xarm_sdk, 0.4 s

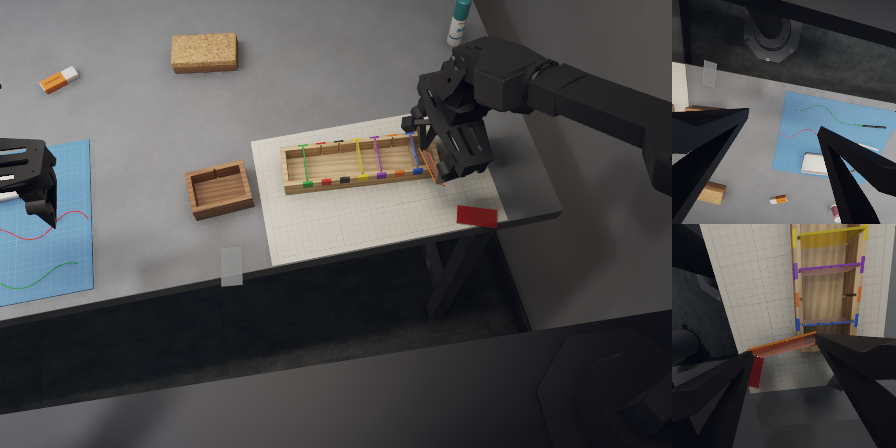R 427 -308 77, -2 7 -100, 99 16 -1, 59. L 345 198 209, -4 -3 -100, 3 100 -3, 66. Camera 25 -102 767, 43 -7 -90, -15 -99 0
right.set_servo_cartesian([427.1, -308.4, 76.9, -179.5, -4.2, 98.9])
right.set_gripper_position(759)
left.set_servo_cartesian([345.2, 198.4, 209.1, -178.1, -2.5, 178.4])
left.set_gripper_position(850)

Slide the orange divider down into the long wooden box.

right.set_servo_cartesian([457.8, -290.7, 76.7, -176.5, -28.5, 91.8])
right.set_gripper_position(708)
left.set_servo_cartesian([345.2, 198.3, 209.0, -178.2, -2.6, 178.4])
